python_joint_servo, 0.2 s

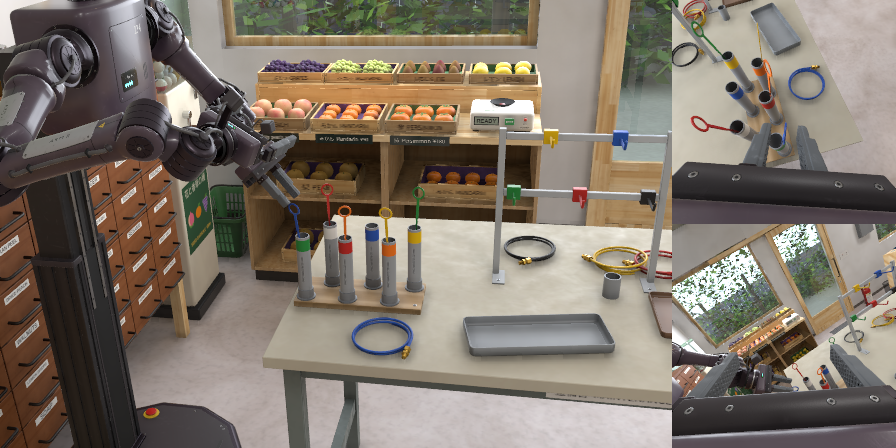R joints 14 67 2 94 -60 54 -110, 505 -280 1330, 27 96 -7, 87 -28 -42, 110. L joints 28 26 -62 116 -22 -83 -113, 465 -13 1080, 65 -9 -75, -32 -93 -16, 30. Torso joints 920. Base. Camera 908 -1516 1723, -20 89 -42, 98 20 -4
right.servo_j([0.243, 1.175, 0.037, 1.648, -1.043, 0.950, -1.928])
right.gripper.move(0.110)
left.servo_j([0.496, 0.449, -1.078, 2.033, -0.386, -1.444, -1.978])
left.gripper.move(0.030)
torso.move(0.920)
base.move(0.000, 0.000, 0.000)

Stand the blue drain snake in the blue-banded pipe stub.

left.servo_j([0.573, 0.479, -1.176, 1.944, -0.355, -1.337, -1.933])
left.gripper.move(0.000)
